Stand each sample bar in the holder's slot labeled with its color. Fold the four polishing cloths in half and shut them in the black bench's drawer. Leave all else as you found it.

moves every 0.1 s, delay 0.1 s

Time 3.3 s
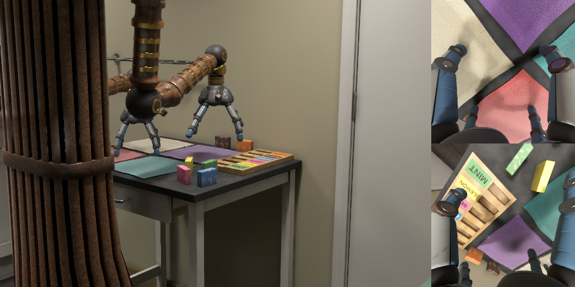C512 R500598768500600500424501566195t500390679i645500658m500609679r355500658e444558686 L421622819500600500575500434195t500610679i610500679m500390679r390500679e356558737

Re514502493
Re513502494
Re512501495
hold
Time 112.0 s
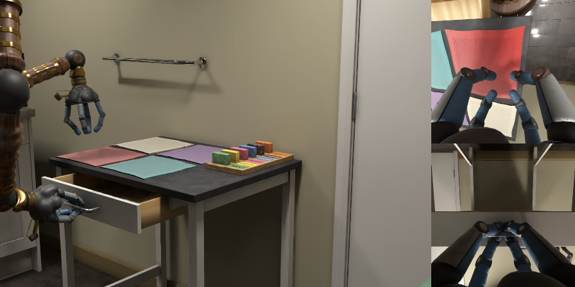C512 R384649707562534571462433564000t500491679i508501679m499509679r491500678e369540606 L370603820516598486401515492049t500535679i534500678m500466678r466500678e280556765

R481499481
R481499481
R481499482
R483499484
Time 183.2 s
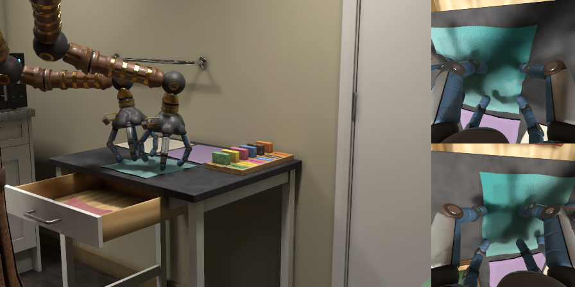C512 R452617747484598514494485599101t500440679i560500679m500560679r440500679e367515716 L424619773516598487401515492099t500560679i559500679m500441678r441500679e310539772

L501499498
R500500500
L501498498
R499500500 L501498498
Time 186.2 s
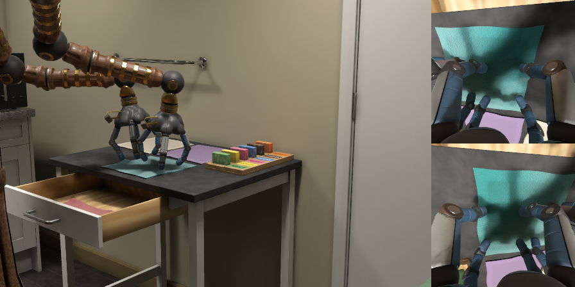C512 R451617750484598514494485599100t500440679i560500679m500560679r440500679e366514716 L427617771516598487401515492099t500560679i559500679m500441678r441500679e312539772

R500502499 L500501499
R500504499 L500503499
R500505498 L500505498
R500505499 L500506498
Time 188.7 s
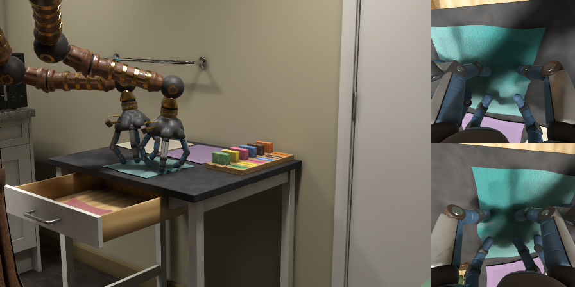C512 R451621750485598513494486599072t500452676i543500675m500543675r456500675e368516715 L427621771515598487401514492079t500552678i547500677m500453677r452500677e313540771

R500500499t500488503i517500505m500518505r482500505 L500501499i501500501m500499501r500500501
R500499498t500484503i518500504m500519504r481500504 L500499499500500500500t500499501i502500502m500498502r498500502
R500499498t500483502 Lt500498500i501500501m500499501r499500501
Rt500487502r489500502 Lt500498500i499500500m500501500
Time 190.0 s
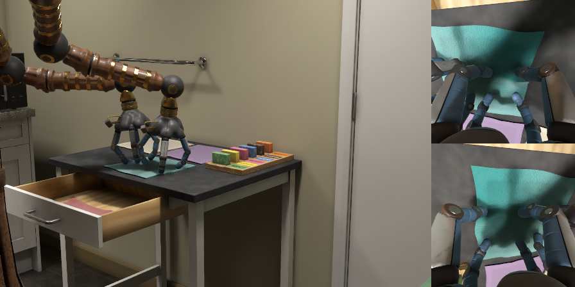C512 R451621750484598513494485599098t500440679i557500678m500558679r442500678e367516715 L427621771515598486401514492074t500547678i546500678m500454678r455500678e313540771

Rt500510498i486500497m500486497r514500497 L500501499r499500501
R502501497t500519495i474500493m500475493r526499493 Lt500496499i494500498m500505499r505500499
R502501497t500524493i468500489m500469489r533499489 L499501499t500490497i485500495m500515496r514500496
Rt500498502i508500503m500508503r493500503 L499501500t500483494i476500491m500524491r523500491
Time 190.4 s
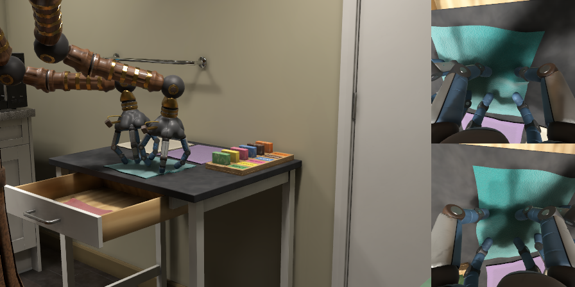C512 R452621749484598514494485599075t500450677i544500676m500544676r455500676e368516715 L427621772515598486401514492073t500547679i546500679m500454678r455500678e313540771

R501500498t500491505i517500507m500516507r484500507 L499500500t500481493i476500490m500524490r524500490
R501500498 Lt500505503i510500505m500491505r490500505
R501501497t500498502i504500502m500504502r496500502 L499500499t500511505i516500508m500484508r483500508
Rt500500501i497500499m500497499r500500501 Lt500510505i516500507r484500507
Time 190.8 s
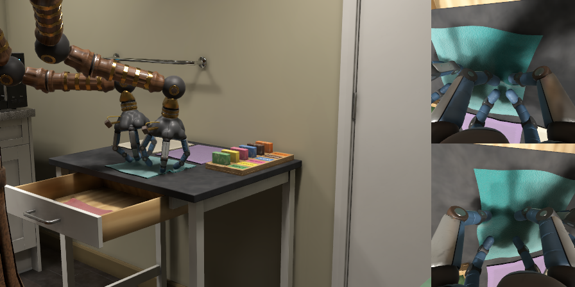C512 R452621749484598514494485599076t500453678i548500679m500548679r455500678e368516715 L427621772516598486401515492037t500531674i525500672m500475672r475500672e312540771

R502502496t500504499i490500498m500491498r506500499 L499501499i504500502m500496502r496500502
Rt500509497i483500495m500483495r514499496 Lt500500501i497500499m500503499r502500500
R502502497t500512496i480500494m500480494r519498494 L499501500t500497499i491500497m500510497r507500498
R502501498t500514495i480500492m500480492r520499492 L499501500t500492497i484500494m500517494r515501495
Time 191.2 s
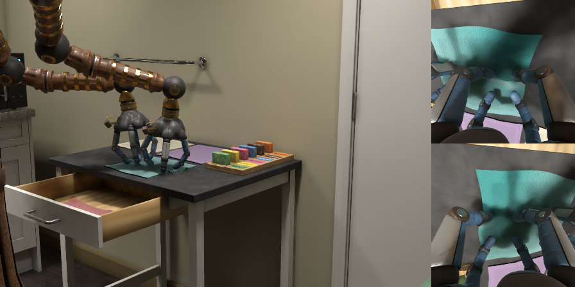C512 R453621749484598514494485599063t500457677i539500677m500540677r460501677e369517715 L426621772516598486401515492057t500538678i539500678m500461679r462499678e312540771

Rt500509497i489500496m500489496r511500496 L499501500t500489496i482500493m500518493r518501493
R501500498t500491505i515500507m500515507r485500507 L499500500t500487494i482500492m500518491r519500491
R500499498t500488506 L500499498t500491497i489500496m500511496r511500496
Ri516500506 Lt500494498i494500498r506500498
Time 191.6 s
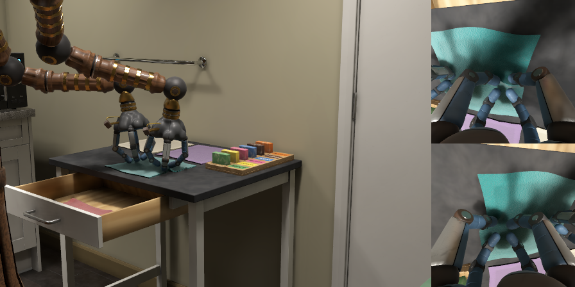C512 R453622748484598514494485599040t500467675i526500673m500527673r474500673e369517714 L426622773516598486401515492026t500527674i520500671m500481671r481500671e312540771

Rt500493503r492500503 Lt500497500i497500500m500503500r503500500
Rt500494502r493500502 L500499499t500497500i497500500m500503500r503500500
Rt500494502r492500502 Lt500497500i497500500m500503500r503500500
Rt500494502r492500502 Lt500498501i499500501m500501501r501500501
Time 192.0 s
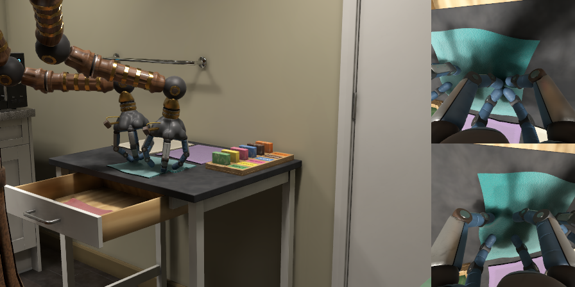C512 R453621748484598514494485599061t500461678i542500679m500541679r462500678e369517715 L426622772516598486401515492014t500521672i513500669m500487669r487500669e312540771

Rt500493502r492500502 Lt500501502i503500503m500498503r497500503
Rr492500502 Lt500503503i505500504m500495504r495500504
Rt500493502r492500502 Lt500504503i506500505m500494504r494500504
Rr492500502 Li505500503m500495503r495500503
Li504500502r496500502
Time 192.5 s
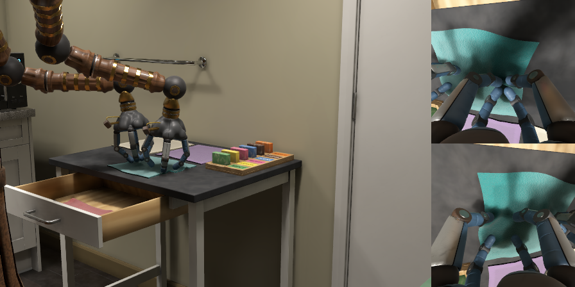C512 R453621749484598514494485599063t500459678i542500679m500542679r459500678e369517715 L426622772516598486401515492019t500522676i517500674m500483674r483500674e312540771

Rr492500502 Lt500502501i503500502m500497502r497500502
Li503500502m500497502r497500502
Rt500494502 Lt500502502i503500502m500496502r497500502
Rt500499500i498500499m500498499r498500500 Lt500502501i503500501
Rt500504499i493500498m500493498r505500499 Li502500501r498500501
Rt500507498i488500496m500488496r511500497 Lm500499501
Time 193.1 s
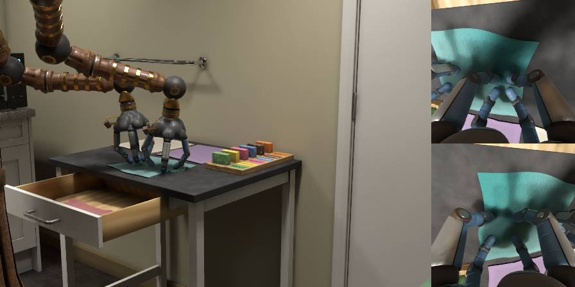C512 R453621749484598514494485599063t500459678i542500679m500541679r459500678e369517715 L426622772516598486401515492028t500525678i523500677m500477677r478500677e312540771

Rt500509497i486500495m500486495r514499495 Lt500501501
R500501499t500512495i484500493m500484493r517499493 Lr498500501
Rt500509497i490500496m500490496r511500496 Lt500501501
R501500498t500507498i492500497m500492497r508500497
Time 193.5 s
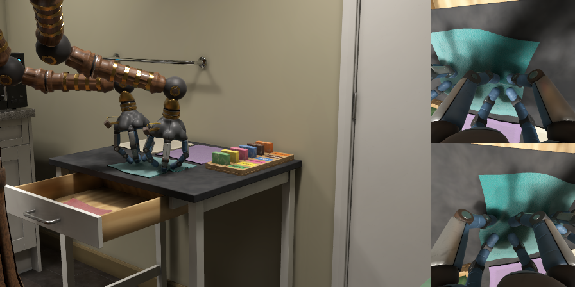C512 R453622748484598514494485599037t500469675i526500673m500526673r473500673e369517714 L426622772516598486401515492029t500525678i524500678m500476678r477500677e312540771

R501501498t500491505i515500507m500515507r486500507
R499499499i516500508
Rm500514506 L500499499
Rt500493503r493500503
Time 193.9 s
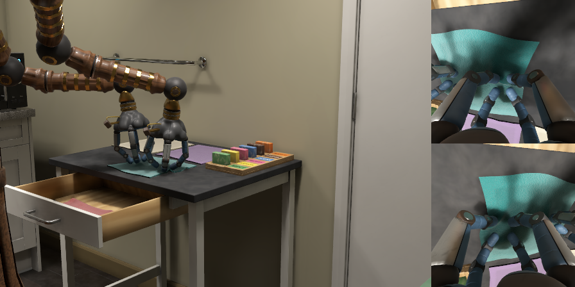C512 R453622748484598514494485599044t500468677i532500677m500532677r469500676e369517714 L426622772516598486401515492029t500525678i524500678m500476678r477500678e312540771

Rt500494503r494500503
Rr494500502
Rt500494502r494500502
Rt500494502r493500502
hold
Rt500494502r493500502
Rt500493502
Rr493500502
hold
Rr493500502
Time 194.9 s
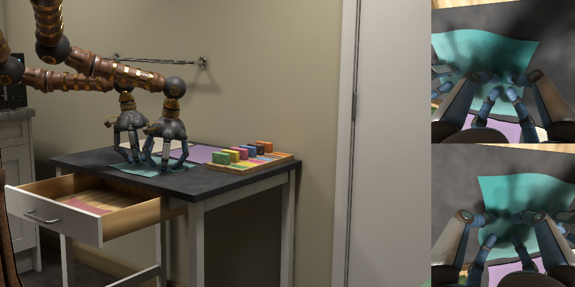C512 R453621749484598514494485599054t500463679i536500679m500536679r464500679e369517714 L426622772516598486401515492030t500525678i524500678m500476678r477500678e312540771

Rr493500503
Rt500494502
hold
Rr492501502
hold
Rt500499501r498500501 Li501500500m500499500
R502502497t500507497i489500496m500489496r511500496 L500500499t500502501i502500501m500498501r497500501
Rt500517492i475500488m500475488r525500488 L499501499i503500501m500497501r496500501
Rt500526486i463500478m500463478r538499478 L499502499m500497500
R501501498t500524487i468500479m500468479r533500479 L499503499t500500501i500500501m500499500r498500501
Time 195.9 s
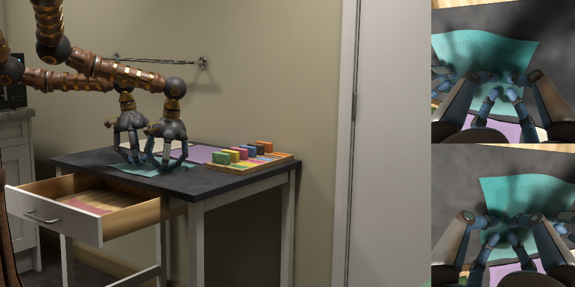C512 R454622748484598514494485599024t500475673i519500671m500519671r481500671e369517714 L426622772516598486401515492031t500525678i526500679m500474679r476500678e312540771

Rt500515493i481500489m500481489r519500489 L499503500i499500500
Rt500482510i519501514m500518514r480501515 Lt500501501
R501501499i518500513m500516513r481501514 L499502500t500495498i489500495m500511495r508501497
Rt500497503i503501504m500503503r496501504 Lt500486492i476500487m500523487r520501489
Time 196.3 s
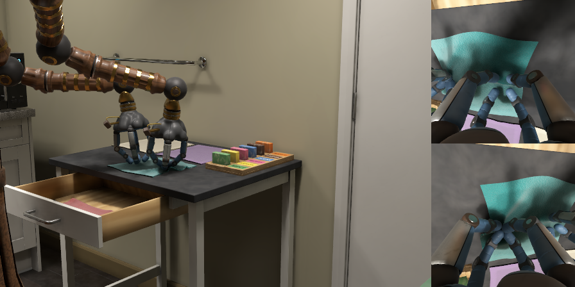C512 R454622748484598514494485599021t500476675i516500673m500517673r485499673e370518714 L426622772515598486401515492030t500524678i526500679m500474679r476499677e312540771

R501501497t500517492i477500486m500477485r523500486 L499503500t500478486i466500478m500534478r532501479
R501502497t500527484i463500472m500463472r536500473 Lt500478485i469500476m500531477r531501477
R501501498t500521487i472500479m500472480r528500479 L499500500i473498479m502527480
R501500498i477500483m500476483r524500482 L499500500t500480487i474497480
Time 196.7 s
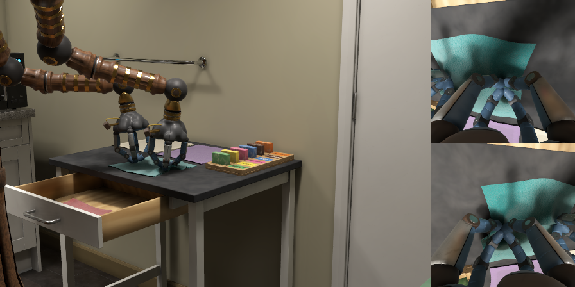C512 R454623748484598514494485599008t500483672i509499669m500511670r491500670e370518714 L425623773516598486401515492006t500515674i510503671m497489671r488498672e311540771

Rt500518489 L499501500
Rm500476482
R501501499t500519488i477501482r525500481 L499501499r528502479
Ri476500482m500475482
L500501499
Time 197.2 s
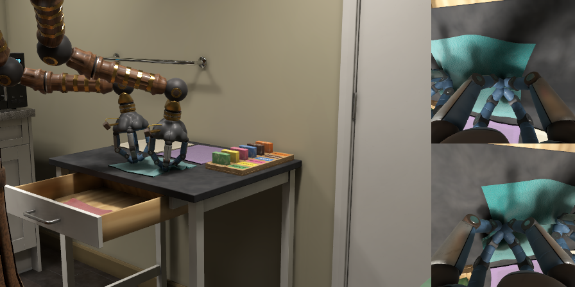C512 R454623747484598514494485599008t500483673i508500670m500511671r491501671e370518714 L425623773516598486401515492006t500515674i510503671m498489671r488498672e311541770

Rm500474481
Rt500519488i476500481r526499480 Lt500480486
hold
R500501499
Rt500520487
Ri475500480
hold
R500500499m500473480
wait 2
R501498499 L499499499
R501495499 L499496499
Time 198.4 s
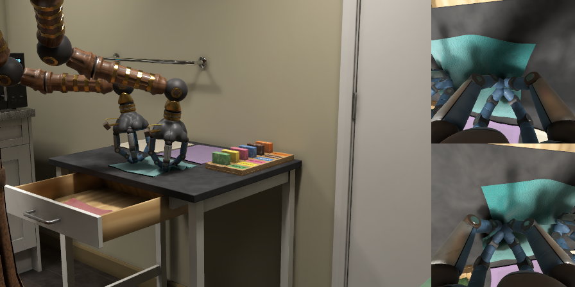C512 R454623747484598514494485599008t500483674i508500671m500511671r491501671e370518714 L425623773516598486401515492006t500515674i510503671m498489671r488498672e311541770

R500491499 L500492499
R499487498r527499479 L500487499
R500484498 L500483499
R501482499 L499481499
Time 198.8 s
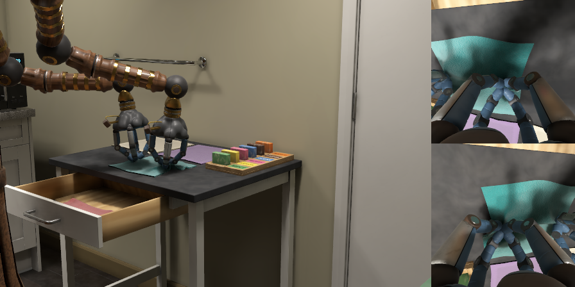C512 R454620747484598514494485599008t500483674i508500671m500511671r491501672e369517714 L425620773516598486401515492006t500515674i510503671m498489671r488498672e311540771

R500481499 L500481498
R500481498e500492506 L500481498
R500482498e500491507 L500481499
R500482499 L499481499
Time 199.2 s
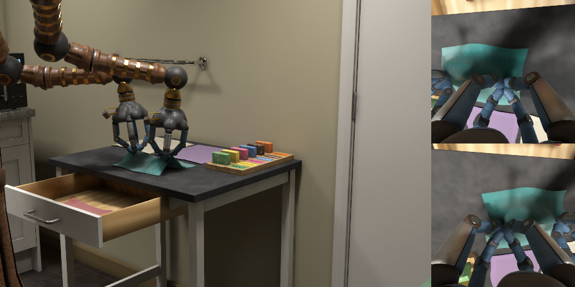C512 R455612747485598514494485599008t500483674i508500671m500511672r491501672e367514716 L425612773516598486401515492006t500515674i510503671m498489671r488498672e310539773

R501481498 L500480499
R501481498 L500480499
R500481499 L500481499e502493509
R500482499 L499481498
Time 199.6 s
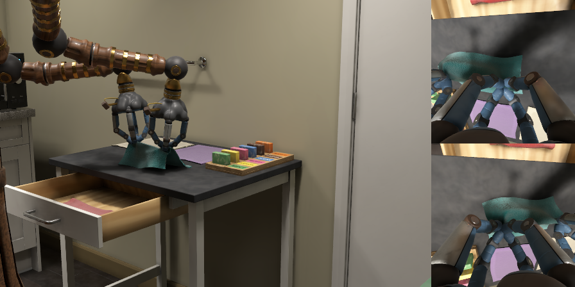C512 R455604747484598514494485599008t500483674i508500671m500511672r491501672e366512718 L425604773516598487401515492006t500515674i510503671m498489671r488498672e310538774

R501481498 L499481499
R501481498e502492506 L500481499
R500481498e502491507 L500481499
R500482499 L500481499
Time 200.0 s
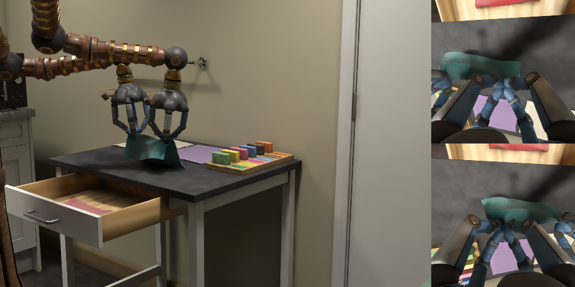C512 R455596747484598514494485599008t500483674i508500671m500511672r491501672e364509719 L424596773516598486401515492006t500515674i510503671m498489671r488498672e310536777

R501484499 L499483498
R501487498 L499486498
R500490498 L500490498
R500493498 L500493499
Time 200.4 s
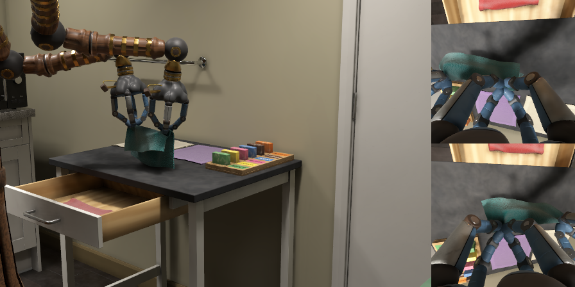C512 R455589747484598514494485599008t500483674i508500671m500511672r491501672e364506721 L424589773516598486401515492006t500515674i510503671m498489671r488498672e310535779

R500496499 L500495499
R500498499
hold
hold
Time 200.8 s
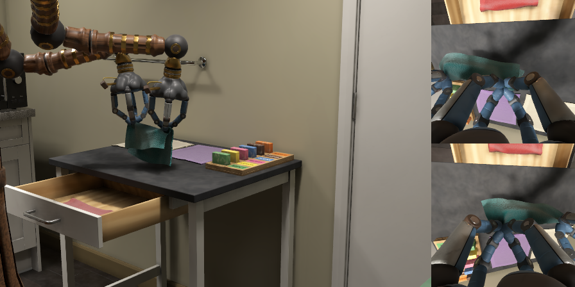C512 R455587747484598514494485599008t500483674i508500671m500511672r491501672e364506721 L424587773516598486401515492006t500515674i510503671m498489671r488498672e310534780

hold
hold
hold
hold
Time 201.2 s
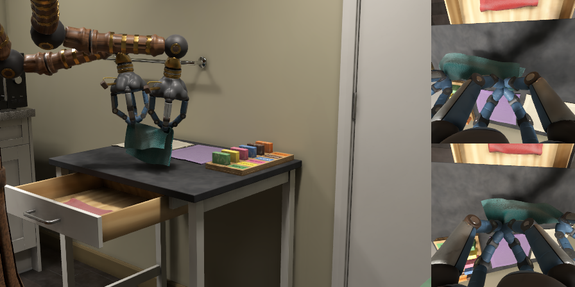C512 R455587747484598514494485599008t500484674i508500671m500511672r491501672e364506721 L424587773516598486401515492006t500515674i510503671m498489671r488498672e310534780

hold
hold
hold
hold
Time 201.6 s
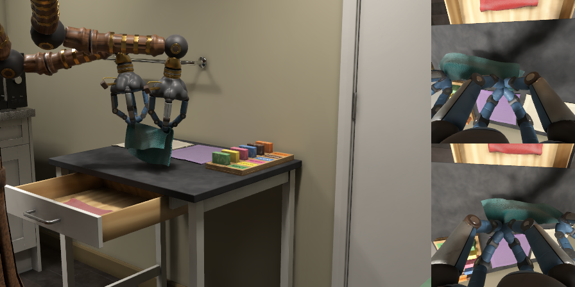C512 R455587747484598514494485599008t500484674i508500671m500511672r491501672e364506721 L424587773516598486401515492006t500515674i510503671m498489671r488498672e310534780

hold
hold
hold
hold
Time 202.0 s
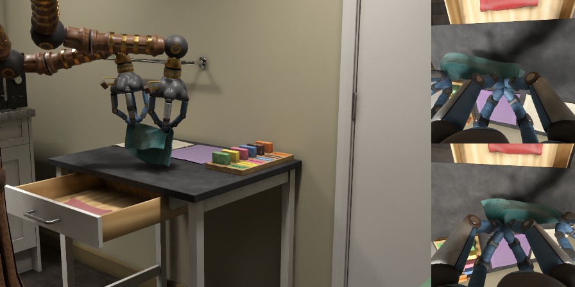C512 R455587747484598514494485599008t500484674i508500671m500511672r491501672e364506721 L424587773516598486401515492006t500515674i510503671m498489671r488498672e310534780

hold
hold
hold
hold
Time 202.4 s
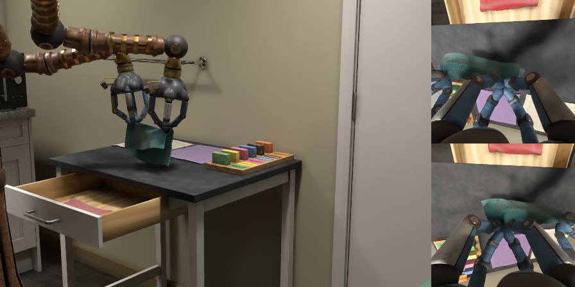C512 R455587747484598514494485599008t500484674i508500671m500511672r491501672e364506721 L424587773516598486401515492006t500515674i510503671m498489671r488498672e310534780

hold
hold
hold
hold
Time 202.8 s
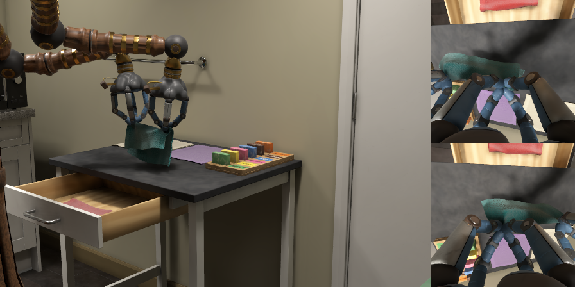C512 R455587747484598514494485599008t500484674i508500671m500511672r491501672e364506721 L424587773516598486401515492006t500515674i510503671m498489671r488498672e310534780

hold
hold
R498499496 L498499497
R496499493 L496499494
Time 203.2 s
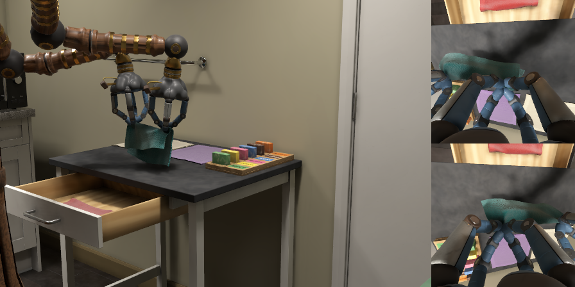C512 R455587747484598514494485599008t500484674i508500671m500511672r491501672e364506721 L424587773516598486401515492006t500515674i510503671m498489671r488498672e310534780

R493500491 L493499491
R491500490 L491499489
R490499487e492499498 L489500487
R488499485 L488500485e491504495
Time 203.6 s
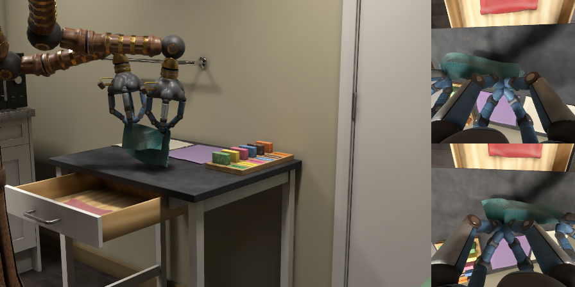C512 R452587744484598514494485599008t500484674i508500671m500511672r491501672e360506720 L422587771516598486401515492006t500515674i510503671m498489671r488498672e308536778

R486499484 L485499484e489504495
R484499482 L483499482
R481500479 L482500479
R480500478 L481499478
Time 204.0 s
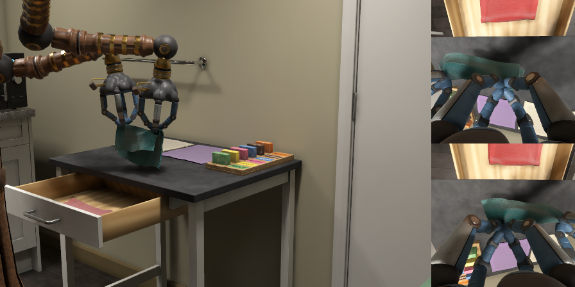C512 R446587738484598514494485599008t500484674i508500671m500511672r491501672e354506717 L415587764516598486401515492006t500515674i510503671m498489671r488498672e302539774

R481500477 L480499478
R481499477e484499492 L480500478
R481500478e483497492 L480500478500500501500
R480500478e483498491 L480499478
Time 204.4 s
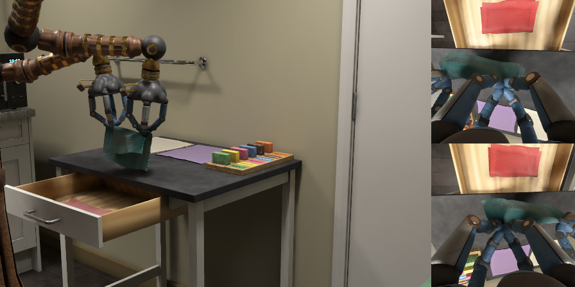C512 R437587728485598514494485599008t500484674i508500671m500511672r491501672e345507712 L407587755516598487402515492006t500515674i510503671m498489671r488498672e294542768

R480500478 L481499478
R480499478 L481500478
R481500478 L480500478
R481501477499500501500 L480501477
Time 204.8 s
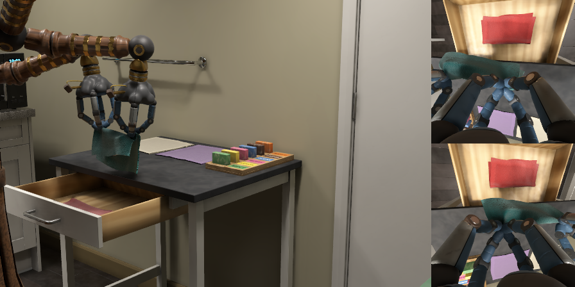C512 R429587719485598514494485599008t500484674i508500671m500511672r491501672e336506707 L398587746516598487401515492006t500515674i510503671m498489671r488498672e287544764

R481502477 L481502477499500501500
R481502478e484496490 L481502478
R481503477499500501500e485495491 L481503478499500502500
R481504478e486496490 L481504478
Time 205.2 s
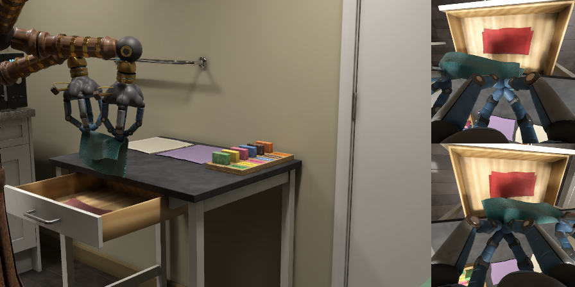C512 R420588710484598514494485599008t500484674i508500671m500511672r491501672e328506702 L389588736516598486401515492006t500515674i510503671m498489671r488498672e279543763

R482504478499500501500e486497489 L482504477
R482504477498500501500e487495491 L482504477499500501500
R482505477e490484502 L481504477498501501500
R482505477499499501500e492480507 L481505478
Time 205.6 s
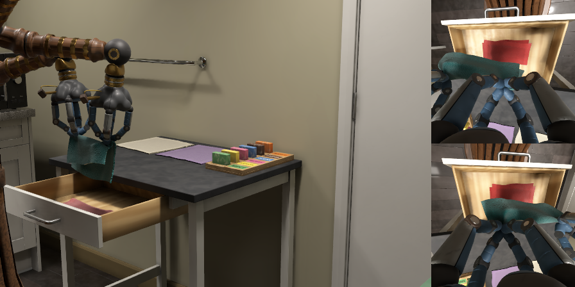C512 R412590701483598512495487599008t500484674i508499671m500511672r491501672e321503697 L381590727515598486401513491006t500515674i510503671m498489671r488498672e273542763

R482505478499499501500 L483505479499500502500
R483507479498500501500 L483507480499500502500
R486510481 L485509481
R489513485499500501500 L488512484499500501500
